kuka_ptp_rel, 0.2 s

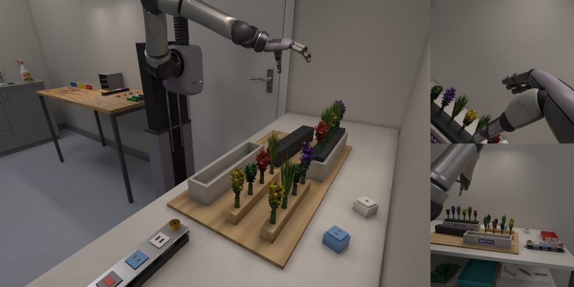R joints 154 25 25 105 24 6 -37, 593 -37 363, 36 43 -83, 89 13 44, 81, tips 13 -10 103, 18 89 104, 3 90 105, -11 90 102. Torso joints 800. Base. Camera 900 -848 453, -57 71 -41, 79 61 -3

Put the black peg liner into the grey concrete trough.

PTP_REL {A1 2.69, A2 -9.67, A3 -7.53, A4 -2.37, A5 -9.16, A6 -9.90, A7 16.09}
